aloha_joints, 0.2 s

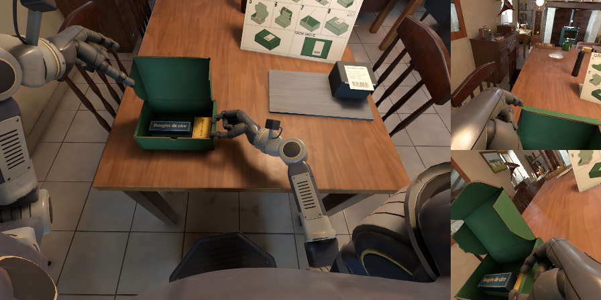R joints -23 -8 23 105 67 -46 13, 462 -38 835, 15 94 -29, 99 -16 2, 17, tips 21 22 124, 19 66 124, 6 44 72, -10 41 64, -21 40 58. L joints 40 53 -37 119 44 -93 63, 507 148 1046, 28 -60 -75, -95 -31 -11, 72, tips 15 12 123, 15 -106 124, 7 -44 74, -10 -40 66, -21 -39 60. Torso joints 494. Base. Head -9 60. Camera 95 -9 1338, 49 -8 -87, -16 -99 0
[0.706, 0.928, -0.649, 2.073, 0.771, -1.623, 1.108, 0.75, 0.015, 0.012, 0.123, 0.015, -0.106, 0.124, 0.007, -0.044, 0.074, -0.010, -0.040, 0.066, -0.021, -0.039, 0.060, -0.404, -0.134, 0.398, 1.829, 1.166, -0.807, 0.227, 0.18, 0.021, 0.022, 0.124, 0.019, 0.066, 0.124, 0.006, 0.044, 0.072, -0.010, 0.041, 0.064, -0.021, 0.040, 0.058, 0.494, 0.000, 0.000, 0.000, -0.160, 1.052]

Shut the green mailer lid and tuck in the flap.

[0.626, 1.105, -0.646, 1.965, 0.831, -1.697, 1.069, 0.75, 0.015, 0.012, 0.123, 0.015, -0.106, 0.124, 0.007, -0.044, 0.074, -0.010, -0.040, 0.065, -0.021, -0.039, 0.059, -0.404, -0.133, 0.400, 1.811, 1.150, -0.809, 0.228, 0.28, 0.015, 0.018, 0.124, 0.016, 0.076, 0.126, 0.006, 0.044, 0.072, -0.010, 0.041, 0.063, -0.021, 0.040, 0.058, 0.493, 0.000, 0.000, 0.000, -0.160, 1.051]
